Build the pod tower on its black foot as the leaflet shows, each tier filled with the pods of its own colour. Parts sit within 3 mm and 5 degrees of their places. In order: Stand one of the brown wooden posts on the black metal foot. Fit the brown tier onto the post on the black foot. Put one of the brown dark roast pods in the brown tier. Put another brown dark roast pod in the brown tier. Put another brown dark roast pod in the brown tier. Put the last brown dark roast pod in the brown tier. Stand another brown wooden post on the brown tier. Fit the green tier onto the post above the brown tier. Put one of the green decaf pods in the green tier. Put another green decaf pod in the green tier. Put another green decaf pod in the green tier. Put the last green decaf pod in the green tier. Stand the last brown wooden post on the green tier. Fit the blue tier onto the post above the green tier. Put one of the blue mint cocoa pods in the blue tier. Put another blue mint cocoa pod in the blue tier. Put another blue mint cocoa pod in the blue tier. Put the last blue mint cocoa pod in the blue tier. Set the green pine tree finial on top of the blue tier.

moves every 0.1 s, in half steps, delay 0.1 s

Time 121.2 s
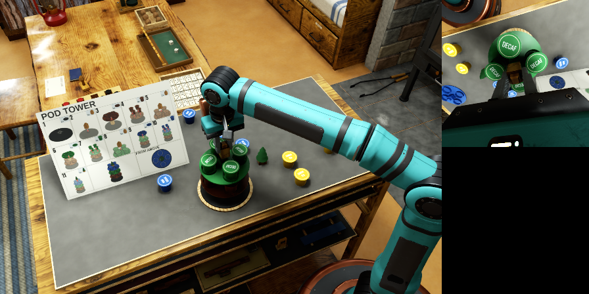C548 R494721444501600499407500462027

R504516500
R503518499
R503516499
R503512499
hold
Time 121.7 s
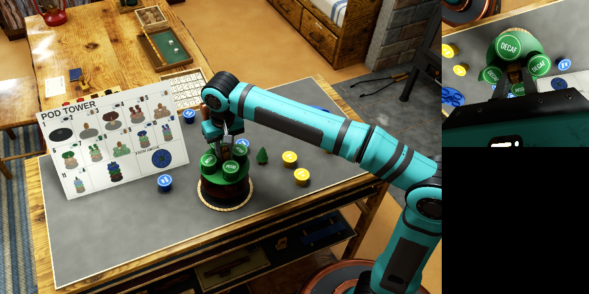C548 R494725444501600499407500462027

hold
hold
R503500499500500500515
hold
hold
hold
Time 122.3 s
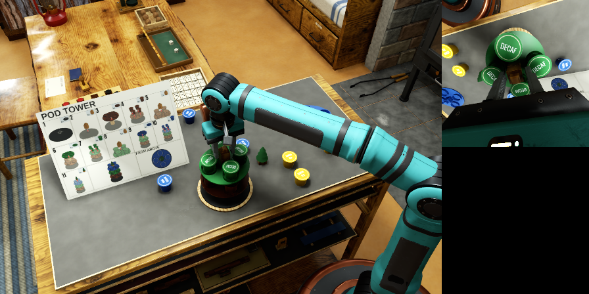C548 R495726444500600499407500462042

R503486499
R503470499
R507448503
R516432513
R539436536
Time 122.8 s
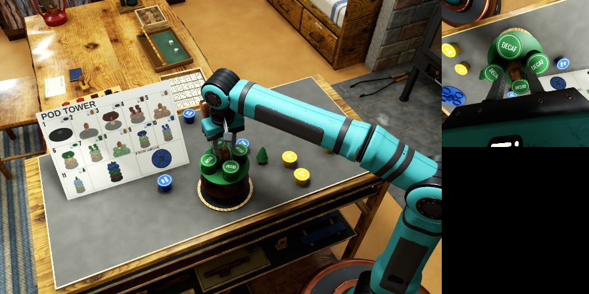C548 R495721444500600499407500462042

R570454566
R597484591
R613512605500498500500
R618534609
R621548610
